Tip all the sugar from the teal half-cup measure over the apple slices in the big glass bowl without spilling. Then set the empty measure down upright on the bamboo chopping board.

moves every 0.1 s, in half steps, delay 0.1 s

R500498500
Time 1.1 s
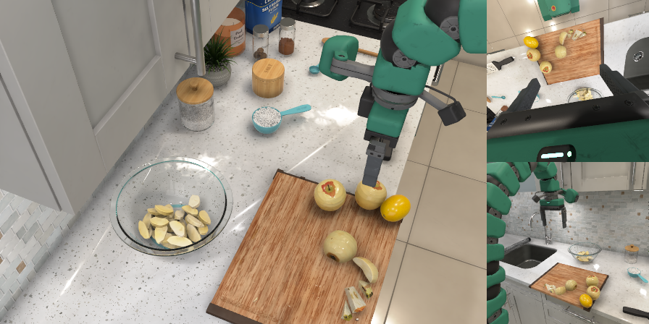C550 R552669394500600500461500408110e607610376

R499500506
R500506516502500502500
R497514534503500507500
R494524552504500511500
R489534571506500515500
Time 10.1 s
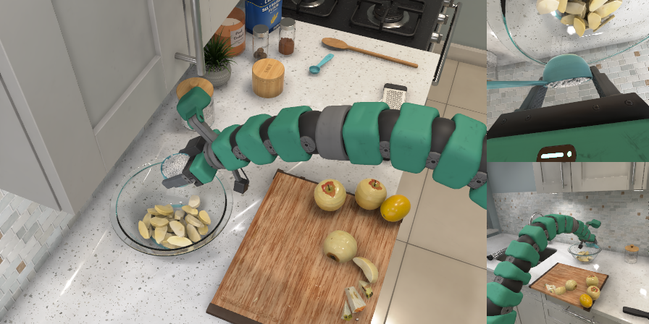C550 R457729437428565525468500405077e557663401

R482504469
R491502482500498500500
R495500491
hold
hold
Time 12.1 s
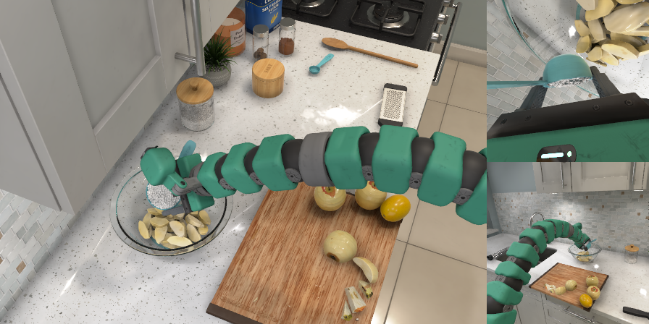C550 R450738429426563525532565430077e550671395

R497494495531474495500
R497492495529476494500
R497490495527480496500
R499488496525482496500
R501490496523484497500
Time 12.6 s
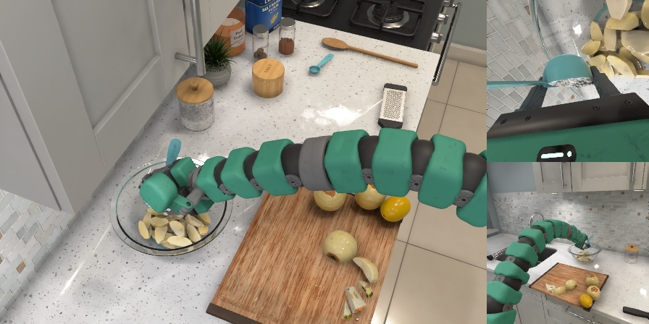C550 R449737428424560525549578461077e550671394

R499488494521486497500
R499490496519486497500
R499490496516486498500
R501490494516488498500
R500488498516490498500
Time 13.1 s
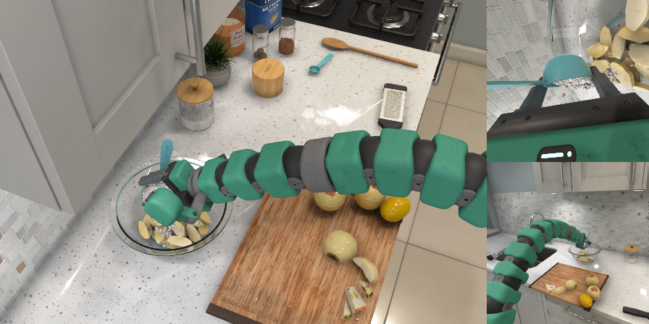C550 R448736427422557526555582483077e550671394

R500488498514490498500
R500490498514490498500
R501490496514492500500
R501490494514492500500
R502490498514490498500
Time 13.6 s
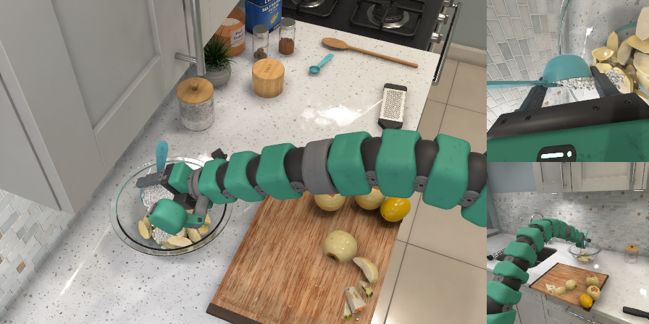C550 R448733426421555527557582500077e551670392

R503490496514490498500
R501492494514492498500
R501492496514492498500
R502490498514492500500
R503488496514490500500
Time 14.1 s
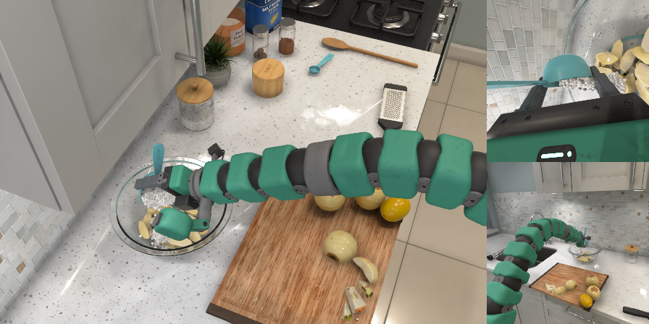C550 R448731425419552528557580517077e551669391

R503488496514490500500
R499488494514492500500
R500484498514492500500
R502484498514492500500
R501486494514492500500
